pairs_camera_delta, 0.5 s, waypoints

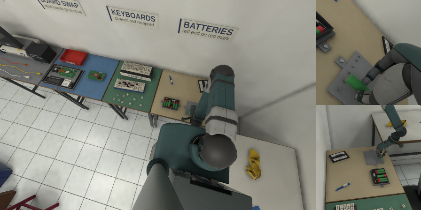R 282 57 1053, 7 26 96, 25 -94 23, 4, tips 16 32 124, 16 58 125, 7 44 69. Camera 1040, 0 -37 -93

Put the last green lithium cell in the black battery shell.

position x=-39 y=-27 z=-11 rotation rx=-7.5 ry=-12.3 rz=+25.0 grip=-4 thumb thumb_x=+1 thumb_y=+12 thumb_z=-4 index index_x=+2 index_y=-13 index_z=-5 middle middle_x=+0 middle_y=+0 middle_z=-5
